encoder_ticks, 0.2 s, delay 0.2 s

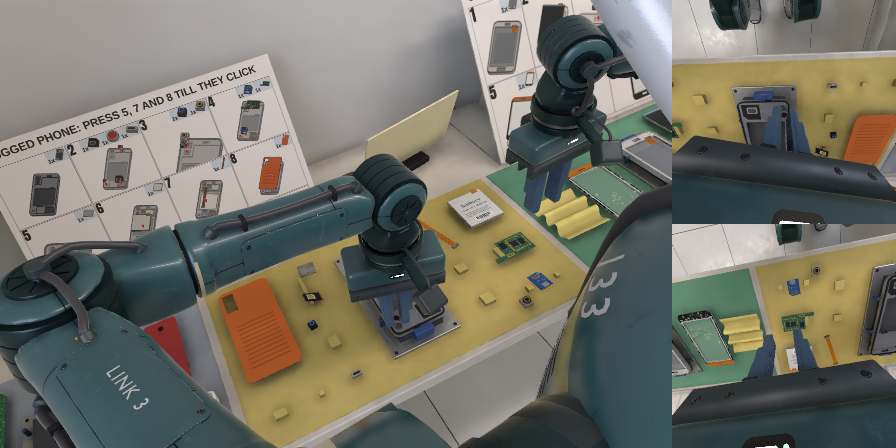R joints 85 56 -89 121 -94 88 -115, 381 -212 931, 0 0 -100, 0 100 0, 26. L joints 85 23 -99 112 81 -81 71, 364 38 878, 0 0 -100, 32 95 0, 9. Torso joints 391. Base. Camera 39 223 1422, 66 -26 -70, -47 -87 -13
3009,2689,1034,3430,975,3055,741,26,3010,2313,917,3317,2969,1122,2852,9,391,0,0,2048

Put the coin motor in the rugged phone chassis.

3009,2690,1035,3430,975,3054,740,26,2997,2306,910,3308,2954,1132,2853,9,391,0,0,2048
